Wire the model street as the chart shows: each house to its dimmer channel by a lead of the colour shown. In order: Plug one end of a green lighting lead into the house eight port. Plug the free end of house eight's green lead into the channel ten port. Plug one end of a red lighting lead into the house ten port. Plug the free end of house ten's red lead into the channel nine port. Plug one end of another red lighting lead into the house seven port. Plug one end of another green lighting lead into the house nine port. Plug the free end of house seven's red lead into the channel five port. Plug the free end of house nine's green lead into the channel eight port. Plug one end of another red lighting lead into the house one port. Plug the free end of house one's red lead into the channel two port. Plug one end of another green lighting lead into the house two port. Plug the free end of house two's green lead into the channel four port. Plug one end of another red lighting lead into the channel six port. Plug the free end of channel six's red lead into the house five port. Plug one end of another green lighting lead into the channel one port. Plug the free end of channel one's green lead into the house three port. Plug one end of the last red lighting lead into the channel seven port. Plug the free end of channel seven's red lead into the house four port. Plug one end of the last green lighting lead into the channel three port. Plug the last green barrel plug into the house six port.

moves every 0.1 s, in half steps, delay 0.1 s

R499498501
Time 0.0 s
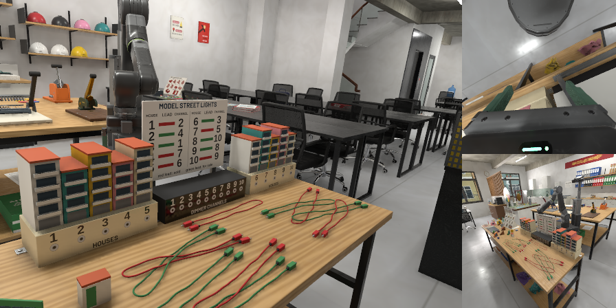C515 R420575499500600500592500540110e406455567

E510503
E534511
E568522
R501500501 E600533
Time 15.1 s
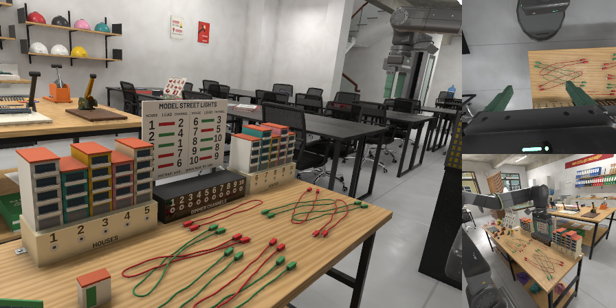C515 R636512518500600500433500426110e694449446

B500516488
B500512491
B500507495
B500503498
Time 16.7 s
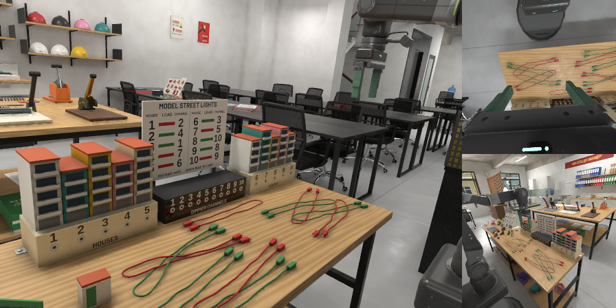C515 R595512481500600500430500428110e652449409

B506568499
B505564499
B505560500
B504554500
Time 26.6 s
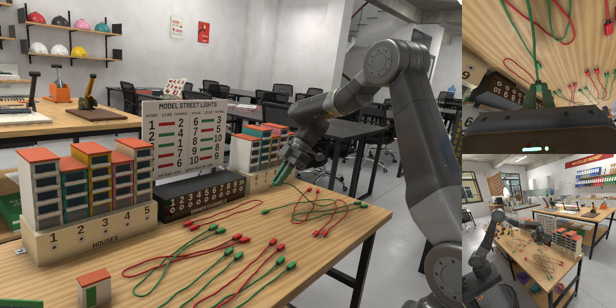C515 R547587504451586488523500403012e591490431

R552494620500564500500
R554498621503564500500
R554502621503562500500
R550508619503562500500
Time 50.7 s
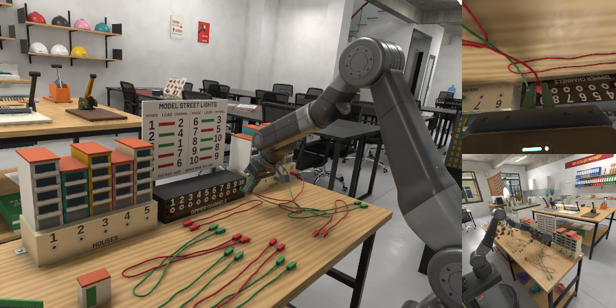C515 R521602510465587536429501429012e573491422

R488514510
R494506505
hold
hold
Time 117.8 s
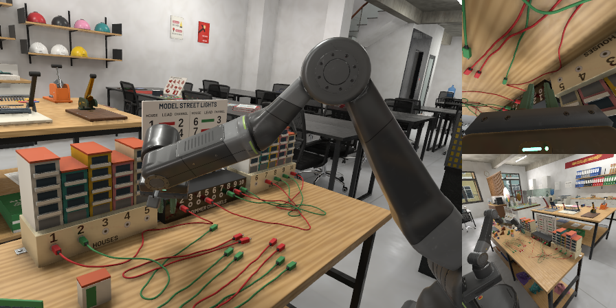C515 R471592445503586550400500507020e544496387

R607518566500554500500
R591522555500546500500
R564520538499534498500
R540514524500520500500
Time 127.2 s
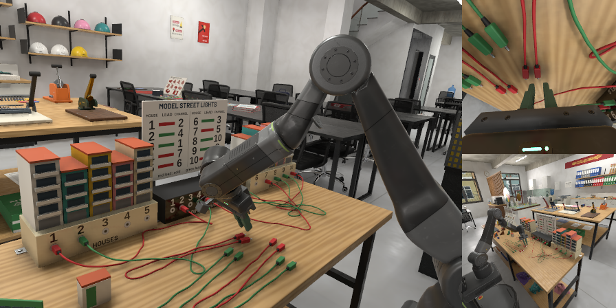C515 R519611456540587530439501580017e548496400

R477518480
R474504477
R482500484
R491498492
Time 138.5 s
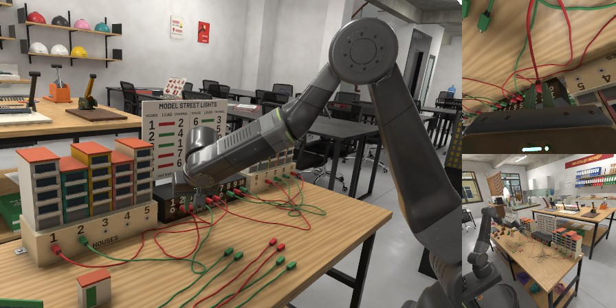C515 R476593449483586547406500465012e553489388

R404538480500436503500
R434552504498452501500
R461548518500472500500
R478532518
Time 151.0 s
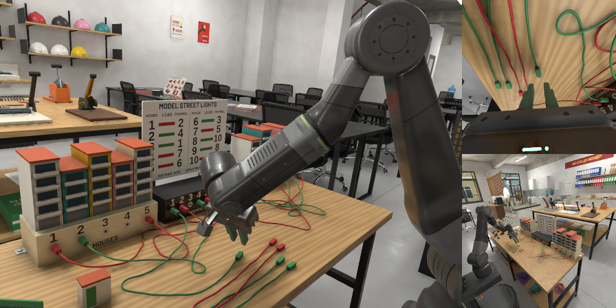C515 R514604428524586545412500547020e555486379

R504546502
R503530500
R503514500
R503504500
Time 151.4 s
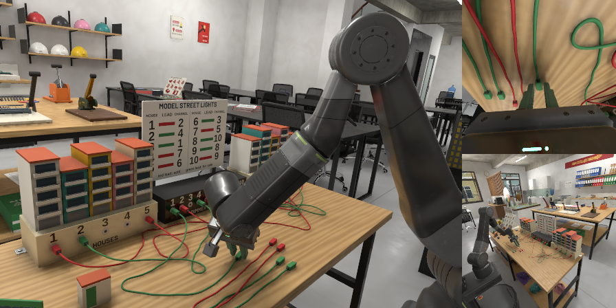C515 R514613428521586546409500542020e551489380

hold
R502498499500498500480
hold
R503498500
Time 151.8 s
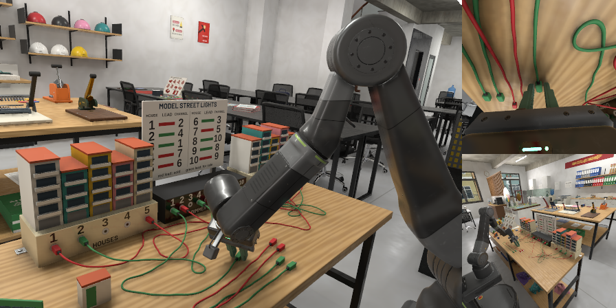C515 R514613428521586546409500541012e551489380

hold
hold
hold
R500470500
R494438499500494500500
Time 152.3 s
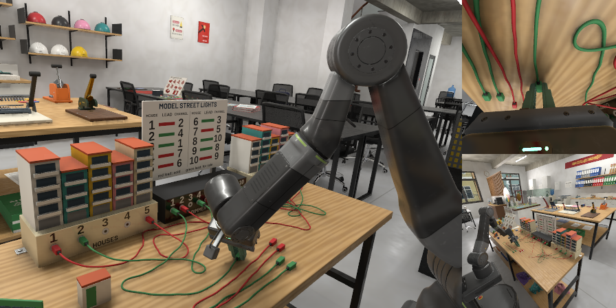C515 R514611428521586546409500541012e553488380

R469412497500474500500
R437406494500454500500
R402432489501446502500
R373468486501444502500
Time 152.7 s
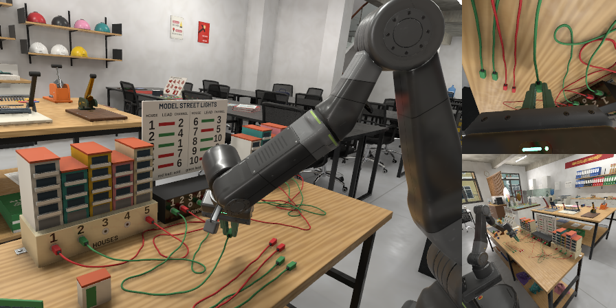C515 R501594427507586550401500514012e561482377

R359492485500442500500
R358498483500442500500
R358500483501442502500
R357500482500442503500
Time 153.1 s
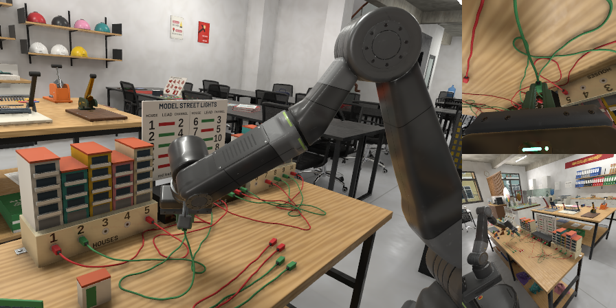C515 R471593424487586549404501472012e550489376

R358504483500442503500
R363512486500444503500
R387536503500450503500
R415554519500458503500
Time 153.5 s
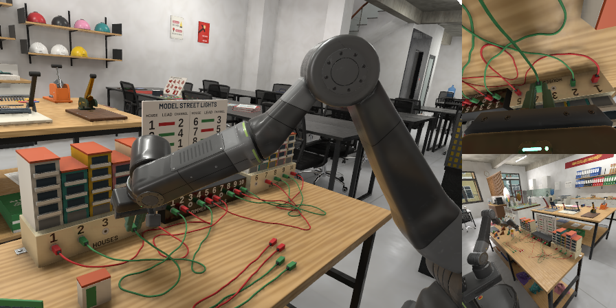C515 R443597421468586540422500437012e538500377

R447550527500474503500
R472534523
R490518513
R497508505
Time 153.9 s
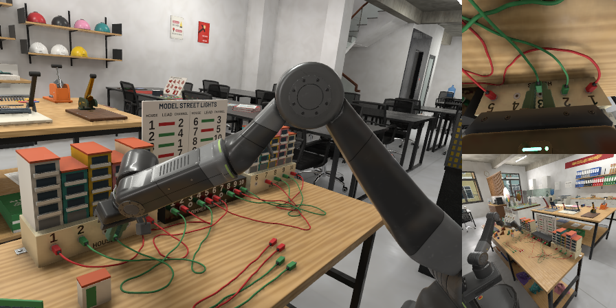C515 R435605426463586536430500429012e532507381

hold
hold
hold
hold
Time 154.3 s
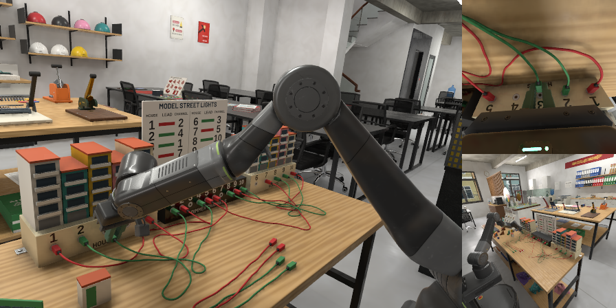C515 R434605426463586536430500429012e531508381

hold
hold
hold
R497498505
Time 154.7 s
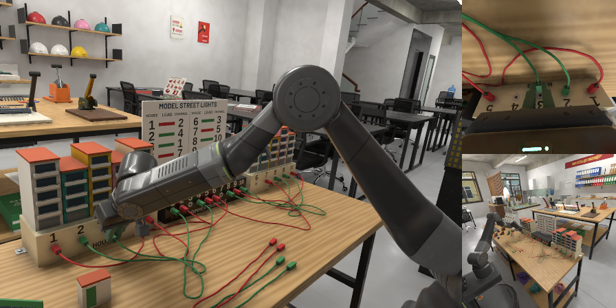C515 R434605426463586536430500429012e531508381

R492496512502498499500
R490496513
R490496513501500502500
R490496513
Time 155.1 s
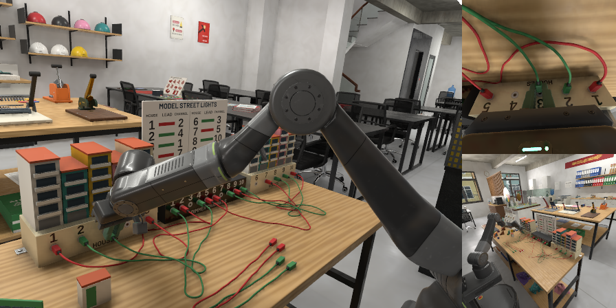C515 R432605429463586536430500428012e530510382

R490498513
R485498517
R482498519
R485500517
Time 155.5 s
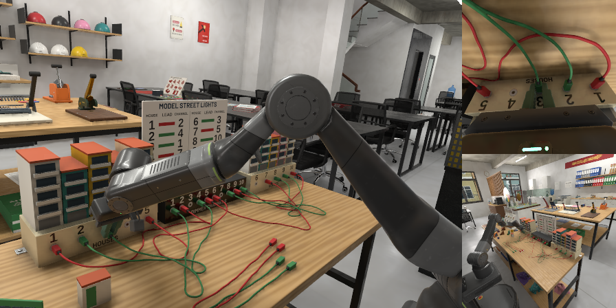C515 R430605430464586536430500428012e528511383

hold
R487500513
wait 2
R497500505
R504500499503500503510
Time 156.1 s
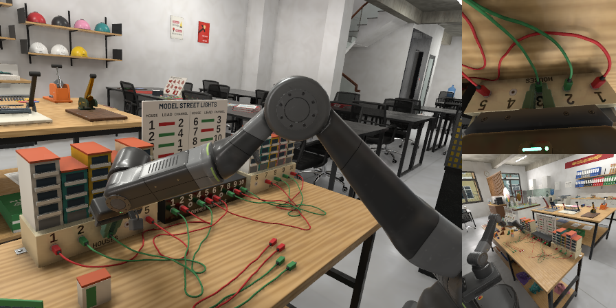C515 R430605430464586536430500428012e528512383

R506500498503500503508
hold
hold
R506498501500500500500
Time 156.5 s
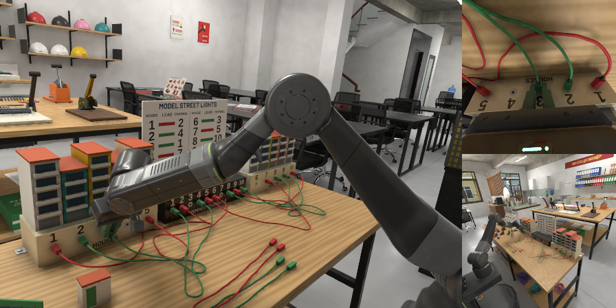C515 R430605430463585536430500428012e529511383

hold
hold
hold
R503494497
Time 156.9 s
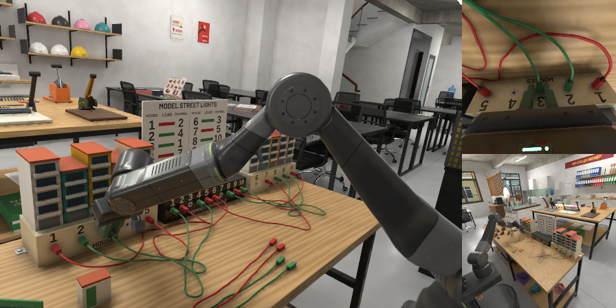C515 R431605430463586536430500428020e529511383

R509476492
R521454488500504500500
R550434488500518500500
R582430493500534500500
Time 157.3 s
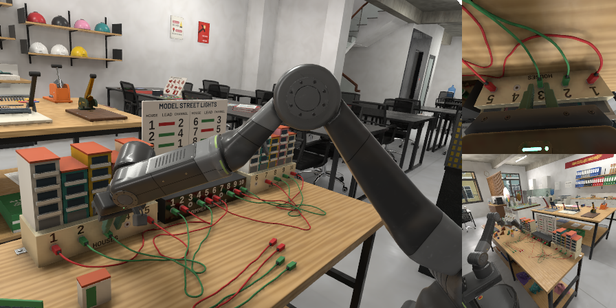C515 R434599428464586537428500430020e532507382

R609450508500542500500
R623480519499546498500
R629498527499548498500
R631502529499548498500
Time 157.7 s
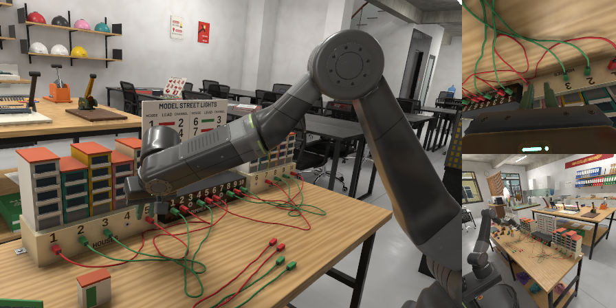C515 R460591431479586547409500459020e547492380

R632504530500548500500
R631504529500548500500
R632504527499548498500
R632502527499548498500
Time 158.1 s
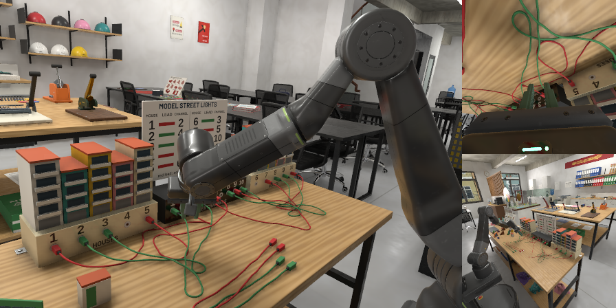C515 R488592437496586551400500493020e557485381

R631502526499548498500
R631504526499548498500
R630508524500548500500
R627514524500546500500
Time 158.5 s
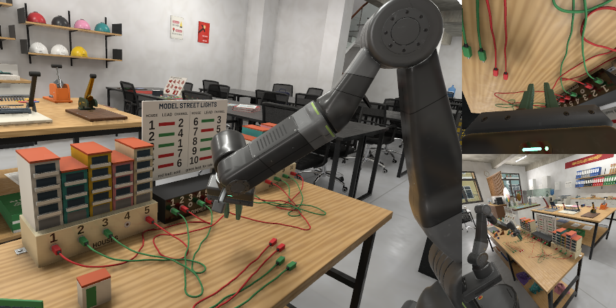C515 R512593442512586549403500524020e564481383

R616520520500542500500
R598522516499538498500
R568518512499526498500
R542512507500514500500
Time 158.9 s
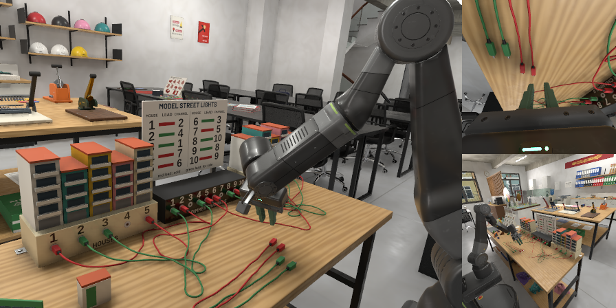C515 R536597446526587542415500552020e571479387

R520506502500506500500
R508502501500504500500
hold
hold
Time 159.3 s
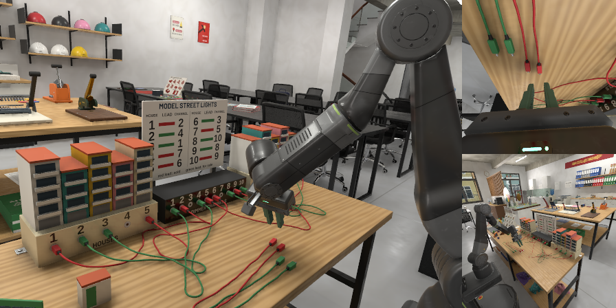C515 R538598446527587542417500555020e571479387

hold
R504524505
R503548510
R503558510500502500500
R502554506
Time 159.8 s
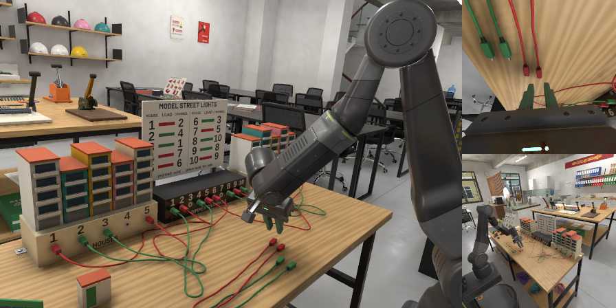C515 R539606448528587541417500556020e565482391

R503544500
R503528500
R502512499
hold
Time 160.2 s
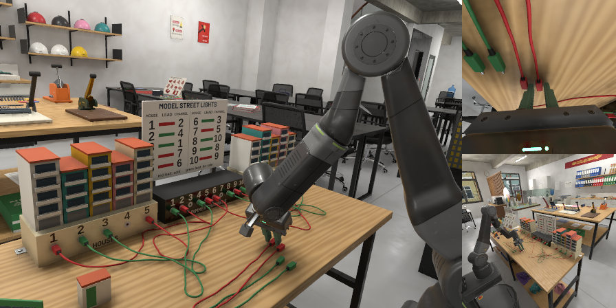C515 R539613448528587541417500556020e561485394

hold
R503498500500500500480
hold
hold
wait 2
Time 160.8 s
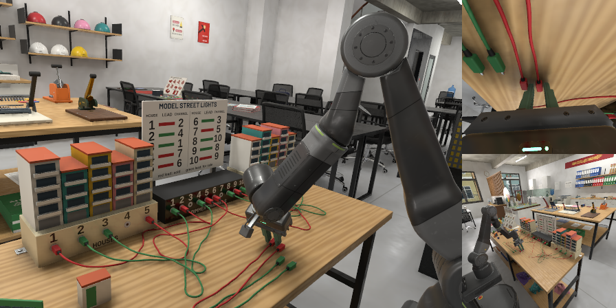C515 R539613448528587541417500556012e561485394

hold
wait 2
R500474500
R500446503500494500500
R491422515500472500500
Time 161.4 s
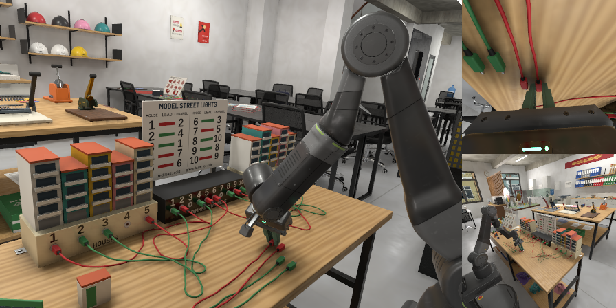C515 R538610448528587541417500555012e565483392

R481416533500450500500
R468432562500438500500
R455456585503434500500
R446480599503432500500
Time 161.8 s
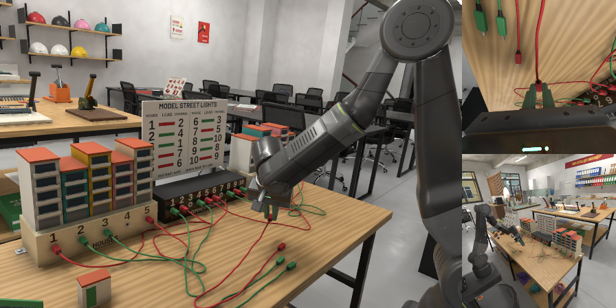C515 R535596455514587547404500528012e575478390

R443492602501430502500
R446500599501432502500
R449500593501436502500
R450506584501440502500
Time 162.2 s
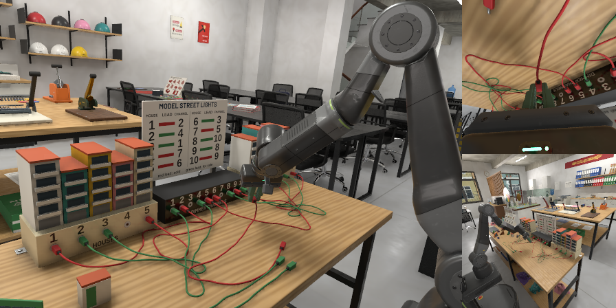C515 R522593479486586548404500473012e574481402

R453514576501444502500
R456526566502448499500
R456540551502454499500
R462546536500464500500
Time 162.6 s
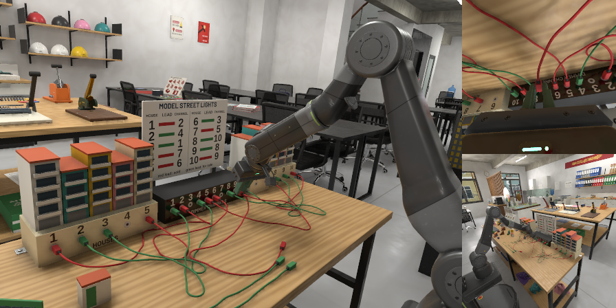C515 R512598495468586539422500438012e568489414

R473536524501480502500
R484522515
R492510506
R497504503
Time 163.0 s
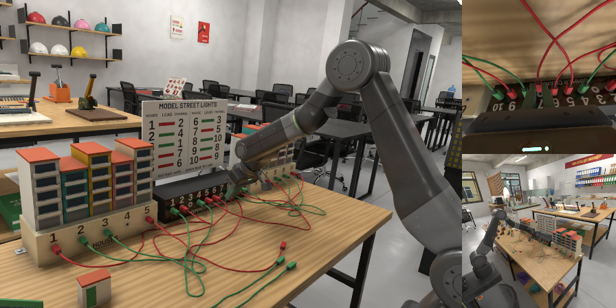C515 R506605500463586535430500428012e564494419

hold
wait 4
R500498497
hold
hold
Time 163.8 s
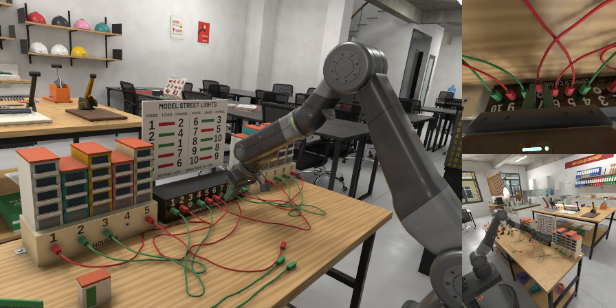C515 R506605500463586536430500428012e564494419

hold
R495498504
R489496509
R489496512
R490498510
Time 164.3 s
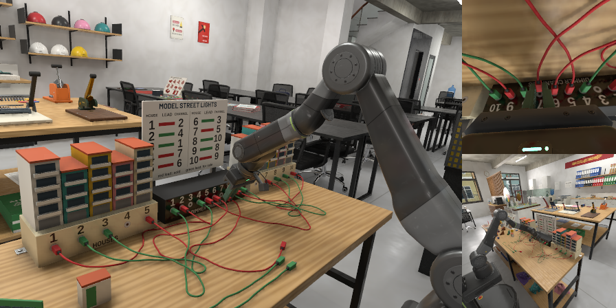C515 R504605501463586536430500428012e563495420

R489498512
R486500511
R486498514
R483498517
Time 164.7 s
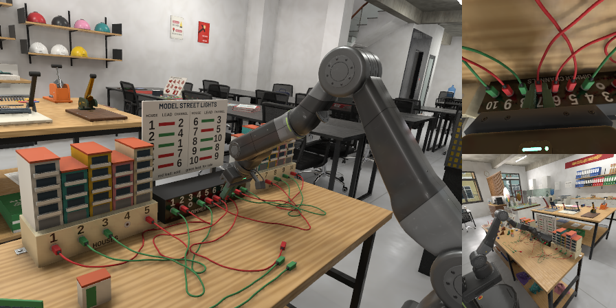C515 R502605503464586535430500428012e562496421

R486500514
hold
hold
R495500504
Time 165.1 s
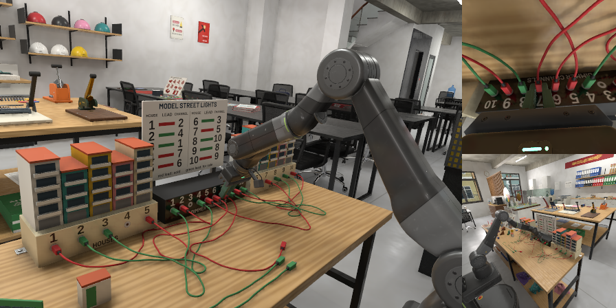C515 R502605504464587534430500428012e561498422

R502500496504500502510
R503500495503500500508
hold
hold
